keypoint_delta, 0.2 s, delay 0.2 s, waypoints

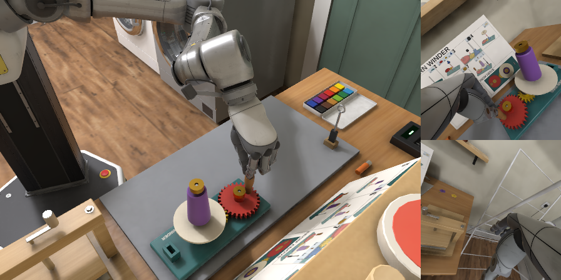R -493 361 276, 0 100 0, 27 0 -96, 104, tips 9 -10 133, 25 112 135, 7 113 135, -11 113 131. L 61 543 449, 1 100 -1, -50 2 87, 0, tips 17 -44 135, 18 -55 136, 7 -47 75, -11 -44 67. Camera 651, -2 71 70, 100 3 0

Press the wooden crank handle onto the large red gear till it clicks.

R501500500500501500500500500 L501502501497499504502499497t501491497i502511496m500500500r500500500
